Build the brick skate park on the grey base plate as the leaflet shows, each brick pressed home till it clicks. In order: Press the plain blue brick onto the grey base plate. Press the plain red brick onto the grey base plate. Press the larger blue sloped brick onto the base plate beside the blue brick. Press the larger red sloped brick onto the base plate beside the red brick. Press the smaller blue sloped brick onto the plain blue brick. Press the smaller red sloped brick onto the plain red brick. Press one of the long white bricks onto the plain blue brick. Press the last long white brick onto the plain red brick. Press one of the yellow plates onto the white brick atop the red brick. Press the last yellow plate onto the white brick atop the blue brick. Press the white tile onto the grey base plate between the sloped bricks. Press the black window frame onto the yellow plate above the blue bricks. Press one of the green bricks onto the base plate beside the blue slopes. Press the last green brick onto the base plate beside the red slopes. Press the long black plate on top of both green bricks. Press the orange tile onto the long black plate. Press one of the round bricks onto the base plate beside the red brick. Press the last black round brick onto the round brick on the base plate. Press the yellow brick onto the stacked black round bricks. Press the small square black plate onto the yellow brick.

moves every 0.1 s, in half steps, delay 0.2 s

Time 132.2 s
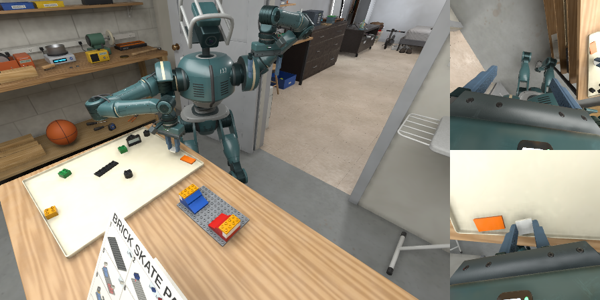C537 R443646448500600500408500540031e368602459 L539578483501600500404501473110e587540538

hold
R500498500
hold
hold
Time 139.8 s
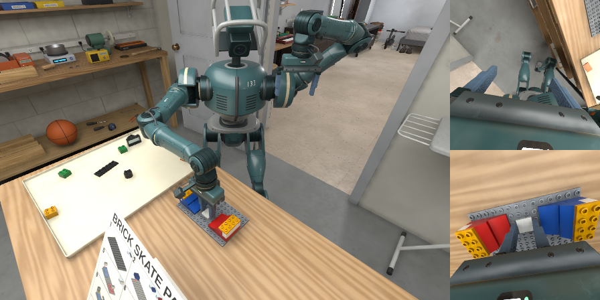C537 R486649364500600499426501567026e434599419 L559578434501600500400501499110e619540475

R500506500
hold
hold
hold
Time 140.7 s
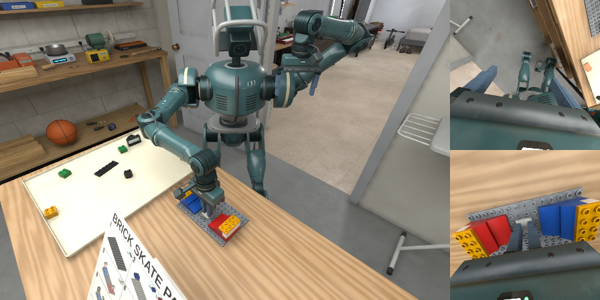C537 R486650364500600499426501567012e434599420 L559578434501600500400501499110e619540475

R500526500
R500532500
R500538500
R500540500
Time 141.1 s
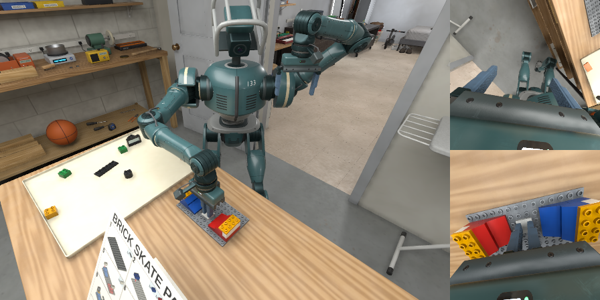C537 R486651364500600499426501567012e434600420 L559578434501600500400501499110e619540475

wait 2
R500510500502498500500
R498478502500496500540
R491450511498488500540
R481428524498480498540
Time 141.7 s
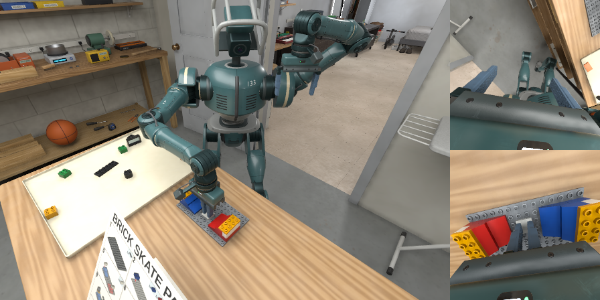C537 R486651364500600499426501567012e434600420 L559578434501600500400501499110e619541475

R463432542500474498540
R444442560502472500540
R433452572502470500538
R428462578502468500500
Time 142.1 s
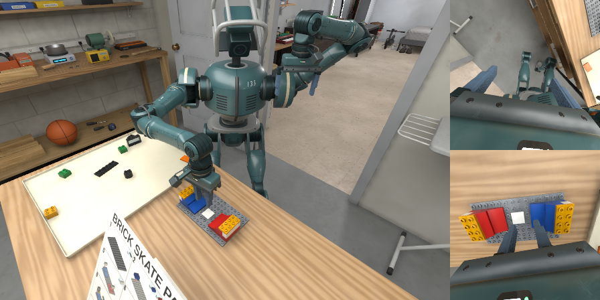C537 R482639370501600498418502557039e427594422 L559578434501600500400501499110e619540475

R428472580500466500500
R425480582500466500500
R425486583502468500500
R423490583504468500500
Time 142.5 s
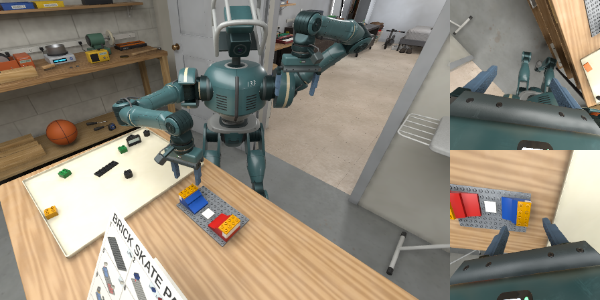C537 R467631385501600498407502536075e408592432 L559578434501600500400501499110e619540475

R425492583502468500500
R423494585502468500500
R423498583502468500500
R423500583502468500500
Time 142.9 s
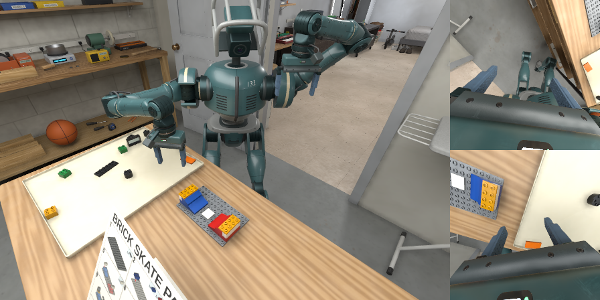C537 R451628403501600499401501513077e392593448 L559578434501600500400501499110e619540475

R425502583502468500500
R425504583502468500500
R423504583502468500500
R425506583502468500500
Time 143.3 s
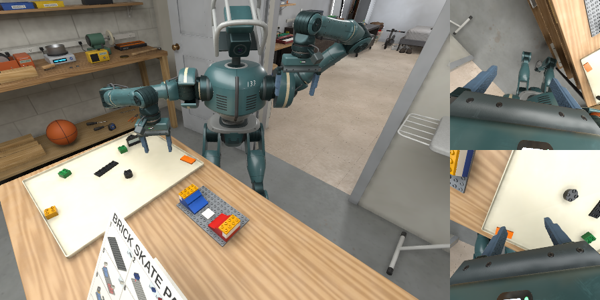C537 R434628421501600499401501489077e380594470 L559578434501600500400501499110e619540475

R425508583502468500500
R425510583502468502500e509502636 Le500498500
R425512583500468502500e522508634
R425514582500468500500e536502631
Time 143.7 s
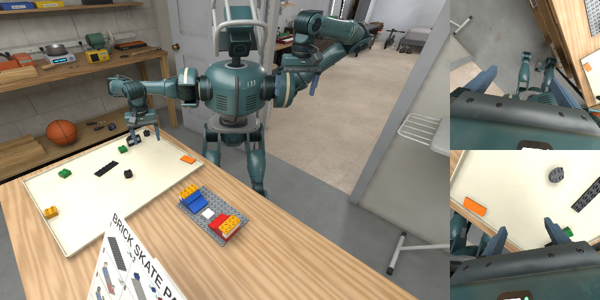C537 R418629438501600500406501466077e376593499 L559578434501600500400501499110e619540475

R425518582502468500500e547488627
R430520578502470500500e556470616
R437522569500472500500
R451522554500478500500
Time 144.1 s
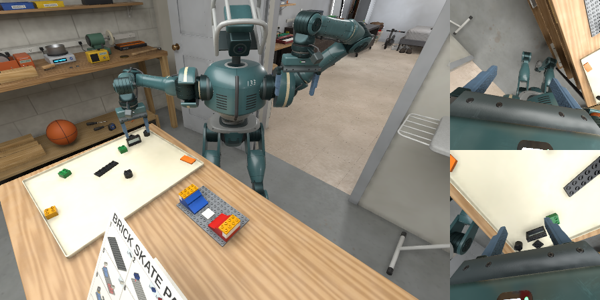C537 R402632456501600500416500445077e383593527 L559578434501600500400501499110e620540475

R470524533500486502500
R488524513502492502500
R498516502
R500506500
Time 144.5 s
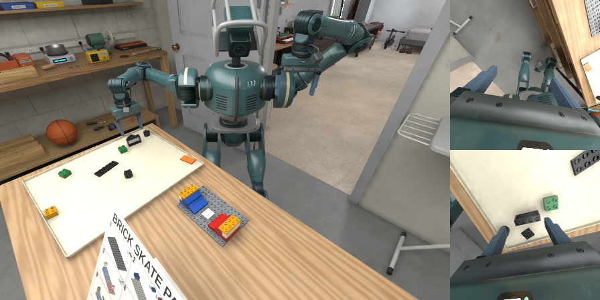C537 R391637467500600500426500433077e393591543 L559578434501600500400501499110e619541475

hold
hold
R497510496498502498500
R495522493
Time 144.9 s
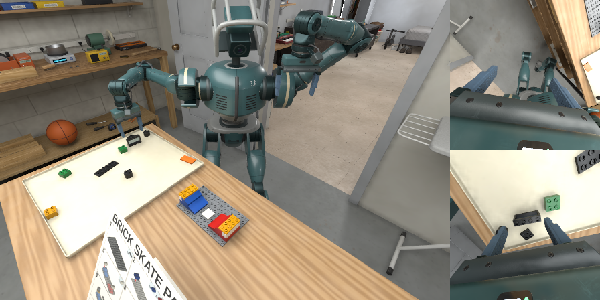C537 R391639468500600500427500431077e393591543 L559578434501600500400501499110e619541475

R497530494498502500500
R498534498
R500528500
R500516500
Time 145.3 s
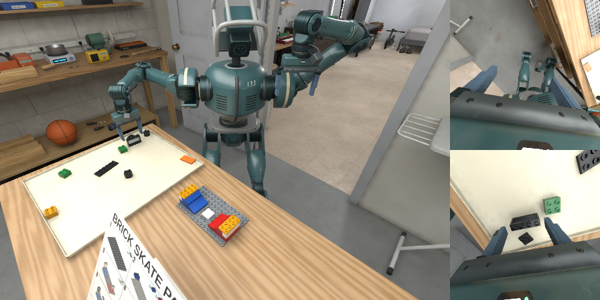C537 R390644466501600499426500432077e393591542 L559578434501600500400501499110e619541475

R500506500
hold
hold
R500500500500500500460
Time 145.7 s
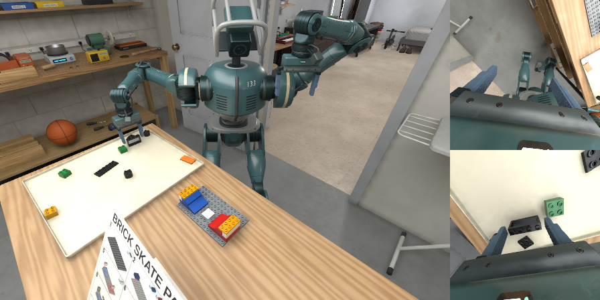C537 R390647467501600499426500432077e393590543 L559578434501600500400501499110e619541475

R500500500500500500460
R500500500500500500460
R500500500500500500460
R500500500500500500490
R500500500500500500490
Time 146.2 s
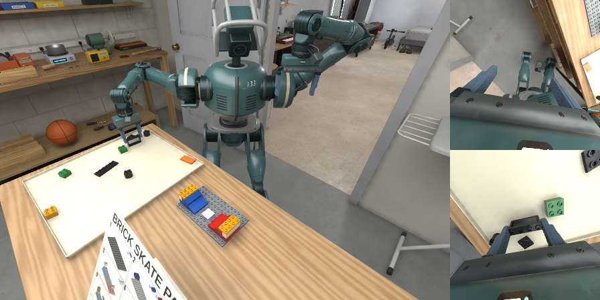C537 R390647467501600499426500432063e393590543 L559578434501600500400501499110e619541475

R500498500500500500490
R502486498
R507474493e495504495
R521470474e479506471
R540470453500498500500
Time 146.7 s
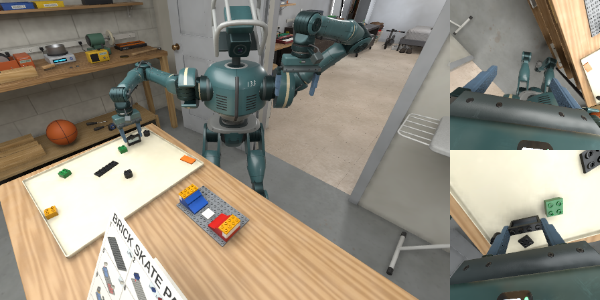C537 R390645466501600499426500432063e393590543 L559578434501600500400501499110e619541475

R561470431
R575472417500498500500
R582474405500496500500
R587476402
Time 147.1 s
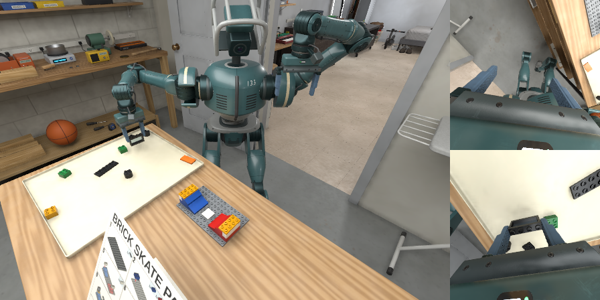C537 R400639455500600499427500432063e386591532 L559578434501600500400501499110e620540475

R589478402500498500500
R589480398500496500500
R589482398
R591482398
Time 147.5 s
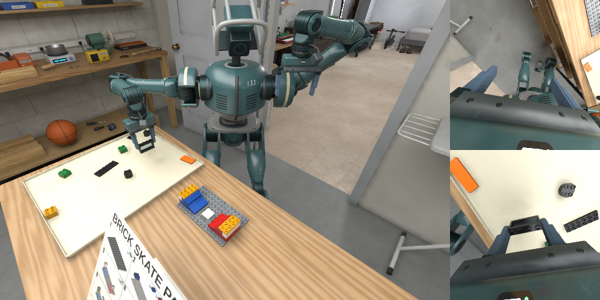C537 R419633435500600500429500430063e376592500 L559578434501600500400501499110e620540475

R591484400498496500500e545506350
R591486400e557498364
R591488400498496500500e568494375
R591490400e576480388 Le500504500
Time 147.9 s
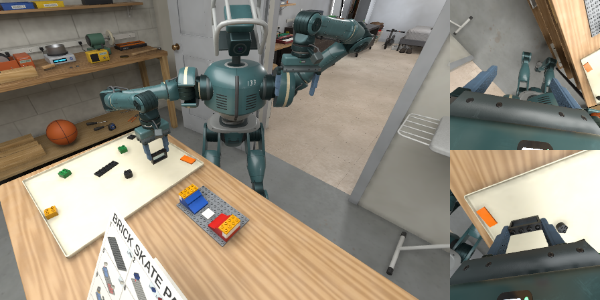C537 R438630414500600500430500428063e382595465 L559578434501600500400501499110e620540475

R586492404498496500500e578472407
R580496409498496500500
R566504423
R552510440498498500500
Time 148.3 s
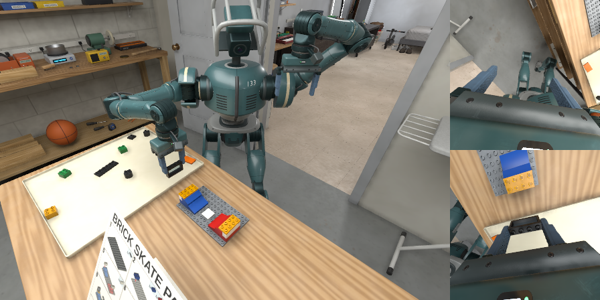C537 R457628393500600500432500427063e398592441 L559578434501600500400501499110e620540475

R531518463
R512522483
R500516496
hold
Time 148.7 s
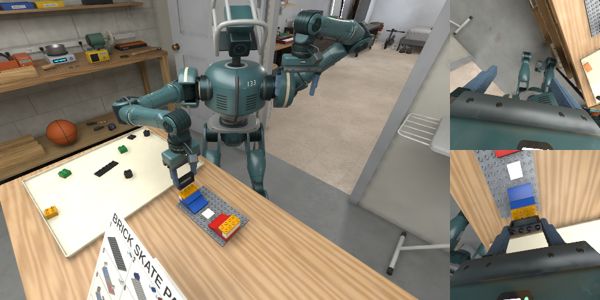C537 R467630382500600500432500426063e410591430 L559578434501600500400501499110e619540475

hold
R500500500
hold
R500506500
R502510500500500498500
R500510500
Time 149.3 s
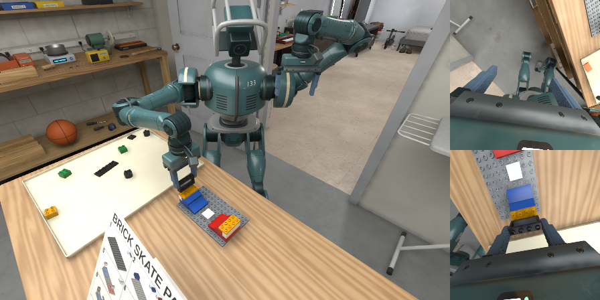C537 R467632382500600500432500426063e410592430 L559578434501600500400501499110e619540475

R500506500
R500506500
R500508500
hold
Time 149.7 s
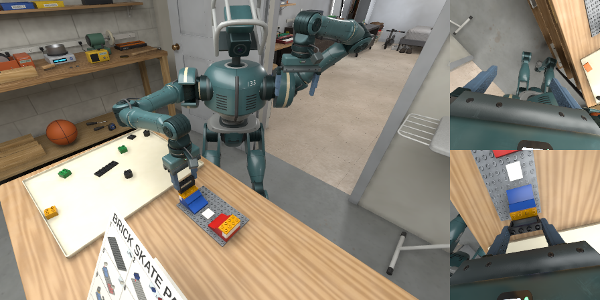C537 R467633382501600500432501426063e410593430 L559578434501600500400501499110e620540475

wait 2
R500508500
R500514500
R500520500
R500526500
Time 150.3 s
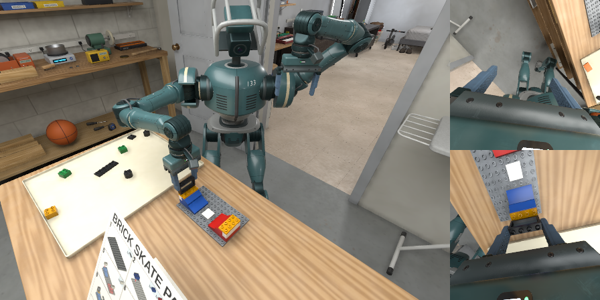C537 R467634382501600499432500426063e410593430 L559578434501600500400501499110e620540475

R500530500
R498534502
R498534502
R498522502
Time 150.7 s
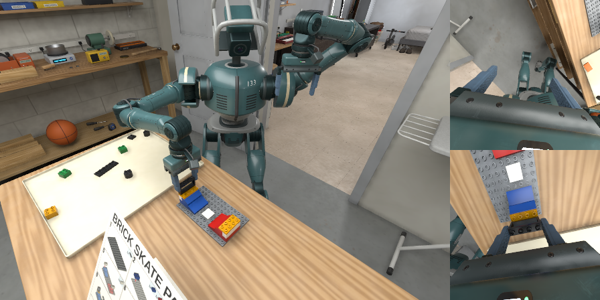C537 R468635382501600499433500426063e410594430 L559578434501600500400501499110e620540475

hold
hold
R498514502502500502510
R498506502
R498500500
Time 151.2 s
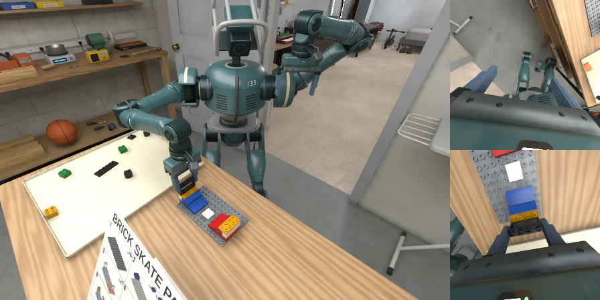C537 R468636382502600499433500426063e410595431 L559578434501600500400501499110e620540475

R500488500
R500482500
R500474498
R500470500
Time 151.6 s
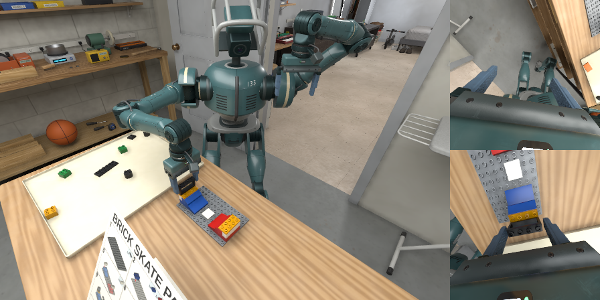C537 R467637382501600499433500426073e410595430 L559578434501600500400501499110e619540475

R500472500500500500465
R500482500
R500494502
hold
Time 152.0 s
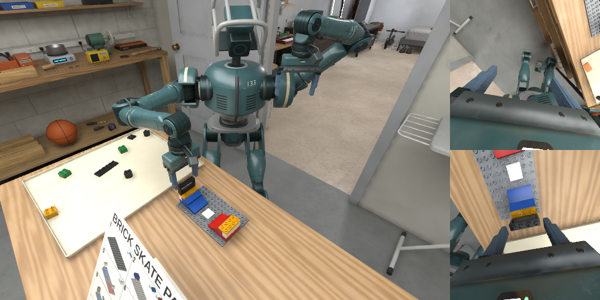C537 R467631382501600499432500426073e410592430 L559578434501600500400501499110e619540475

hold
R500504500
R500508500
hold
